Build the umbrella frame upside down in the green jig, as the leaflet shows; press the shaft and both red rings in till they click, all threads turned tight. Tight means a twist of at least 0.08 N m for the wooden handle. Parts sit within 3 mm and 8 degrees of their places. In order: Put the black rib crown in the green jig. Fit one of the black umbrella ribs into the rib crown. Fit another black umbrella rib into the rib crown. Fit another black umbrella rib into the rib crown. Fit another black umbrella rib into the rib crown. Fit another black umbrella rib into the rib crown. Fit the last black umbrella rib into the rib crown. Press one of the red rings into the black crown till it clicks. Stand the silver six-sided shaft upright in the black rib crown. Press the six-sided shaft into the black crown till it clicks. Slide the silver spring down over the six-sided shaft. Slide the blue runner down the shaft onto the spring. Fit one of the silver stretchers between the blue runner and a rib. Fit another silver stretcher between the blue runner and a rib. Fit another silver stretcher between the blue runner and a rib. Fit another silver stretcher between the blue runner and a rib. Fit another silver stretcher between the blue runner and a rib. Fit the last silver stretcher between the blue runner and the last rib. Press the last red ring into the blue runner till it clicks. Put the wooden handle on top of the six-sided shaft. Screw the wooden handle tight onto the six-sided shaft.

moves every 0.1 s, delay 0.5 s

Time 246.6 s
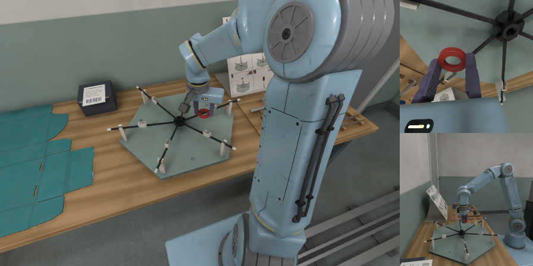C549 R493612371500600500402500518038e532524311

hold
hold
hold
hold
R500504499
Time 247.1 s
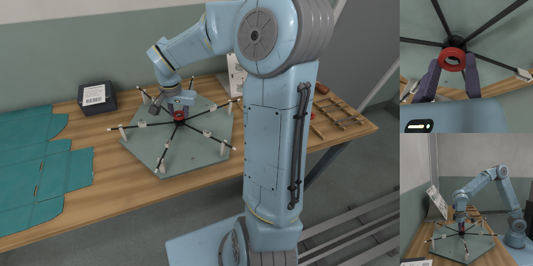C549 R477615371500600500402500518038e527528317

R500507499499500500500
R500508499
R500506500e503502506
R500504500
hold
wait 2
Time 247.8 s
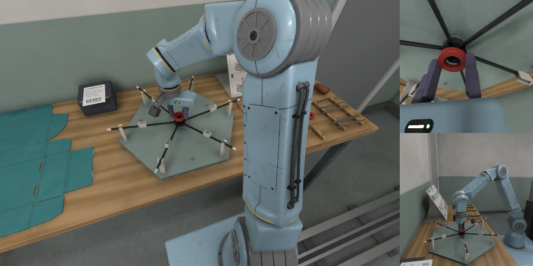C549 R477618371500600499402500518038e527528318

R500501500501499500500
R500503500502499501500
R500505500
R500508501501500501500
R500510501
R500511501500500502500
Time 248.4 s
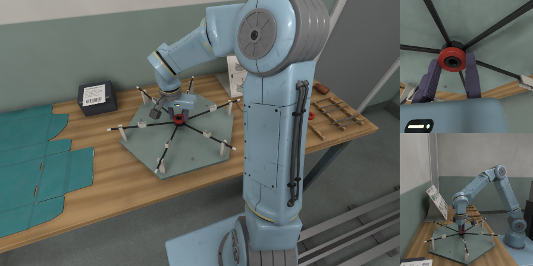C549 R477619371500600499402500518038e527528320

R500512500
R500510500
R500504500499500500500
R500498500
R500497500500500500500
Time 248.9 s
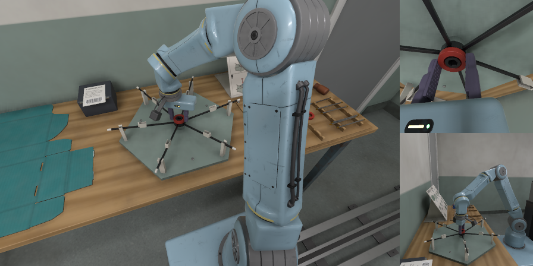C549 R477619371499600502402499517038e527528320

hold
R500499500
hold
hold
R500501500
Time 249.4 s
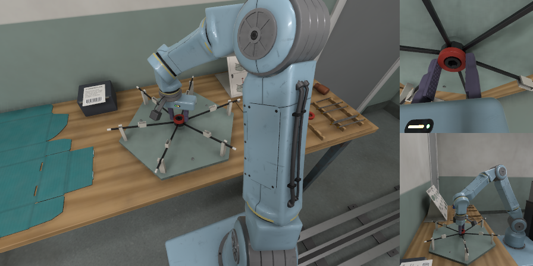C549 R477619371499600501402499517038e527528319

R500502500500500500511
R500502500
hold
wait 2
R499498501
R499494501
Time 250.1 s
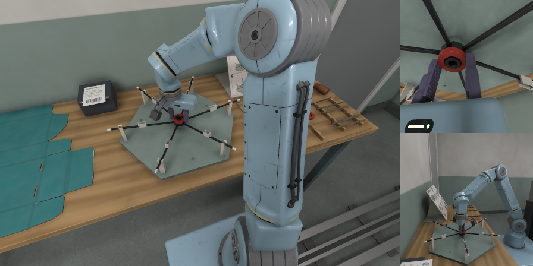C549 R477619371499600501401499517047e527528319

R502485501500497500500
R510478502501493500500
R526479507502485500500
R541485511502477500500
R549492513503473500500
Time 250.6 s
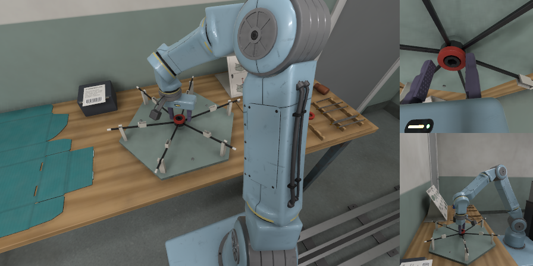C549 R477618371499600501402499517050e527528319

R550495513504471500469
R550498512504471500500
R551499513503471501500
R550499513503471502500e525501496
R550499513503471502500e527502498
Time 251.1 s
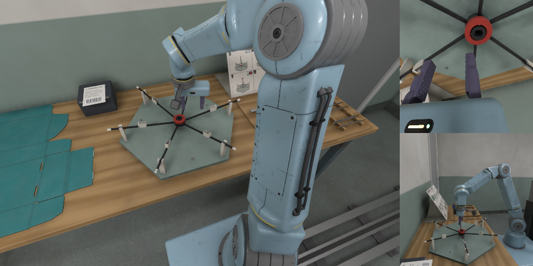C549 R493609376498600504401499485050e535524311

R551500512503471502500e528504501
R550502513503471502500
R550503513502471502500
R549504512502471503500
R550505512502471503500
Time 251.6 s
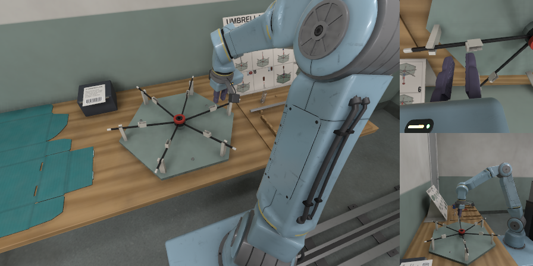C549 R520608383492599508423499437019e547524308

R550505512502471503500
R549506513501470503500
R550507512500471503500
R548509512500471503500e539529516
R545510510500473503500
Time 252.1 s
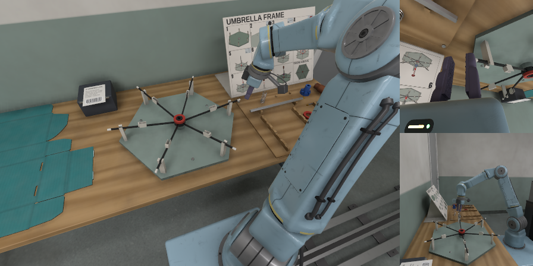C549 R547610390482598505466499406019e565530311

R535513508500479503500
R522514505500485502500
R510509502500492501500
R503503500
hold
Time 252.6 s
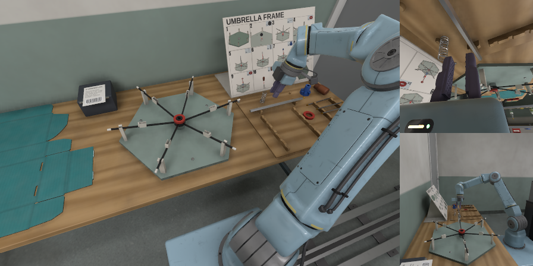C549 R573614396476597495519500402019e585543320

hold
R498509499
R496518497
R495522497
R495518499500499500500
R496512501
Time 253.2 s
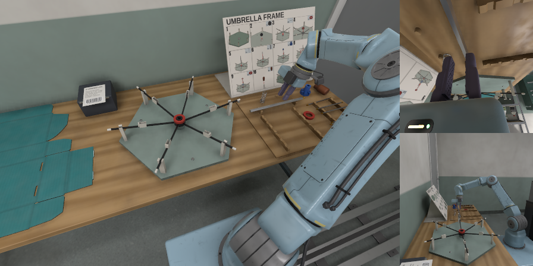C549 R579618398475596492533500405019e589548322

R498506501499499499500
R499502501
hold
hold
R500500500500500500481
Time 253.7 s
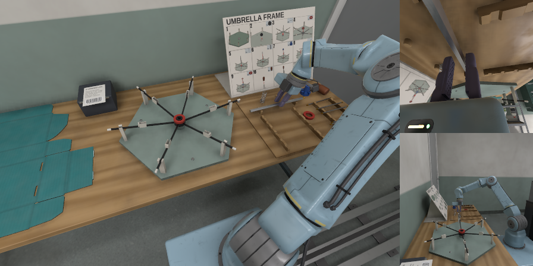C549 R577627397475596491533500406019e591551324

hold
hold
hold
hold
hold
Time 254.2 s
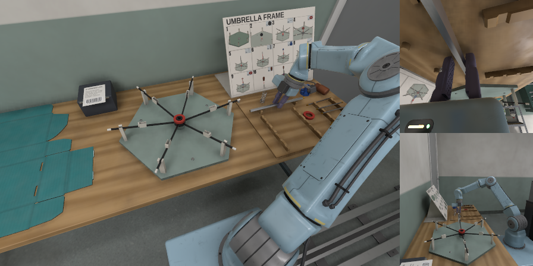C549 R577627397476597490534499406019e591551325

hold
hold
R498487499500503499500
R494475499501507497500
R485472497502515493500
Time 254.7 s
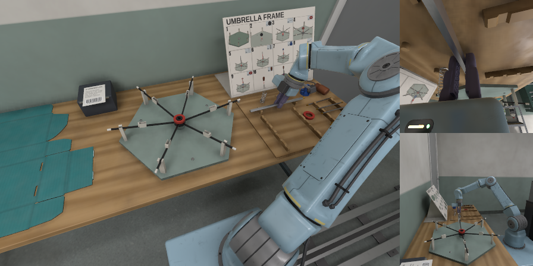C549 R577627397476597490534499406010e591551325

R478477496502522489500
R474482495501526487500
R474487495500527486500e464478493
R474489494499527486500
R475489493497526487500
R474489493496526488500
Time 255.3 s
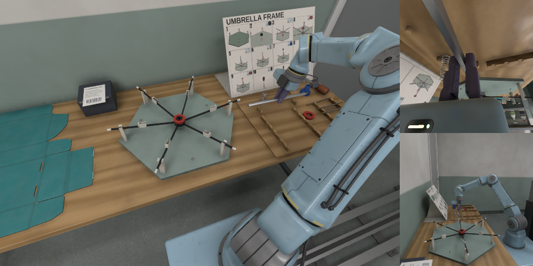C549 R572618396482598495518499402010e581541320

R474490493495527488500
R474489492493527488500
R473489492492526489500
R473489492491526490500
R473489491490527491500
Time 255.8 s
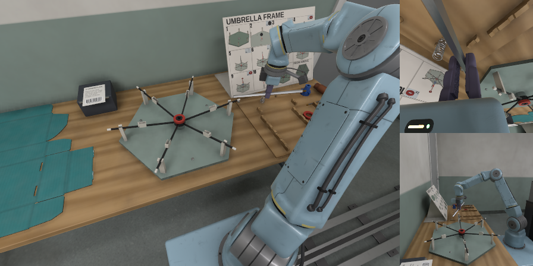C549 R559611393505600496469498405010e562532318

R473490491489527492500
R472490491488526493500
R470489491488526494500
R470489491487526495500
R470489491487526497500e495510516
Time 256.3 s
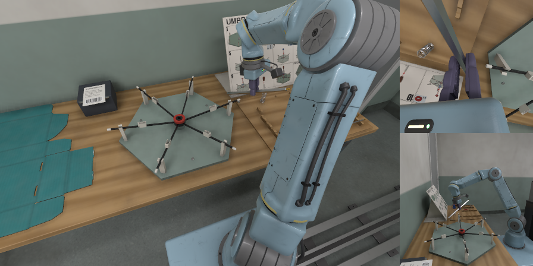C549 R544605388520595476426498432010e550532325

R470489492487527499500
R470488491486527500500
R469488492486526501500
R468488493487526502500
R468488493487527504500
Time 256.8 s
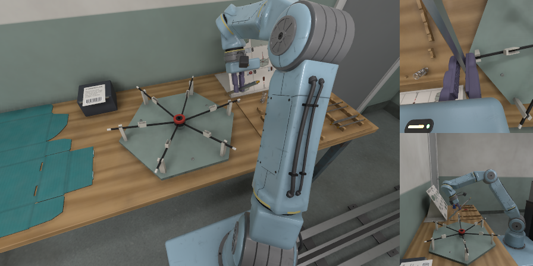C549 R527599383510583445402499481010e543537334

R468488493488527505500
R468488494488527506500
R468488494489527508500
R469489494489526509500
R469488492490527509500
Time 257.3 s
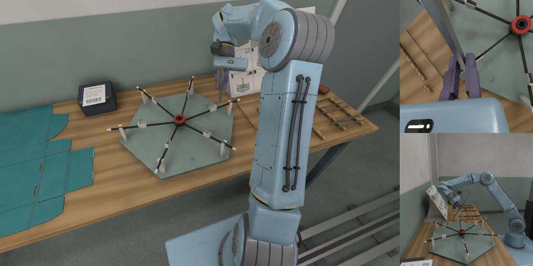C549 R512593379480569430403499526010e541539337

R470490492491527510500
R472492492492526511500
R474496493493526511500
R479501494495521509500
R486506496497514506500
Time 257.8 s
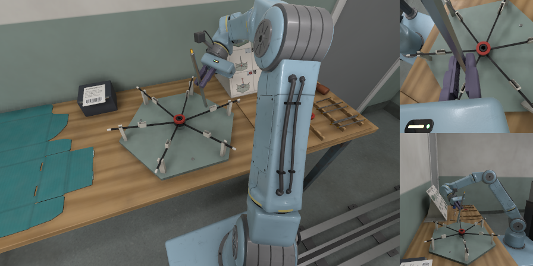C549 R494586375439548437428499569010e536534329

R494505499499508503500
R498502499500503501500
hold
hold
R501502499501502501500
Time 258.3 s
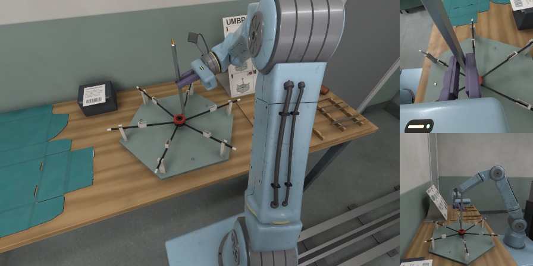C549 R481584371411528465464501593010e531528319

R501504499501504501500
R500505499500503501500
R500506500
R500508500
R500509500
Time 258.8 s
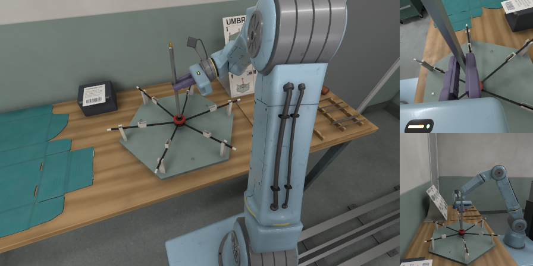C549 R480585371408526469468501595010e531527318

R500509500
R500508500
hold
hold
hold
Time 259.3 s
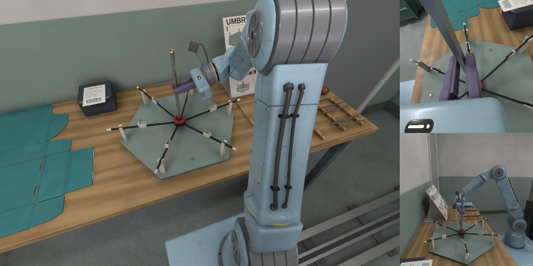C549 R480589371407525473472500596010e531528319

R500500501500500500510
R501499503500500500508
R509494505
R517485506500500501500
R515469503499500505500
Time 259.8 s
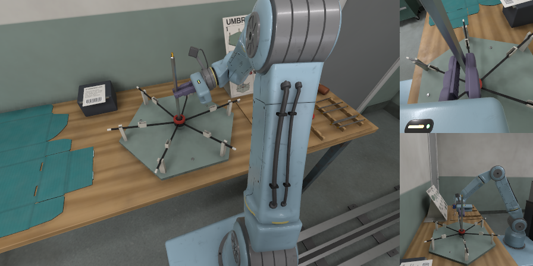C549 R480591371407525472472500596010e531529320

R507455500497499509482
R503449497497499510500
R501447497497500511500
R497449495496500511500
R492456495496499510500
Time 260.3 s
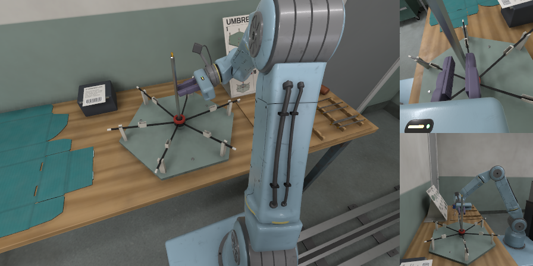C549 R484587373407523473472500596018e533528319

R486475494498500506500
R483494494499500503500
R487504496
R495507499
R500507500501500499500
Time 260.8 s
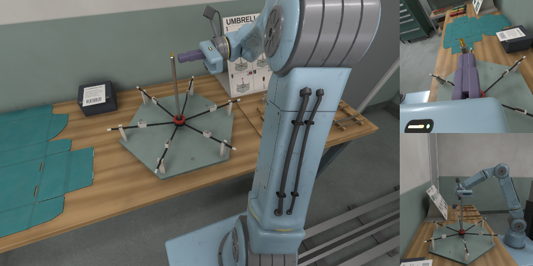C549 R485560371404504471471501596000e535524311

R501507501
R500510501500500498500
R500512501500500497500
R500512501
hold
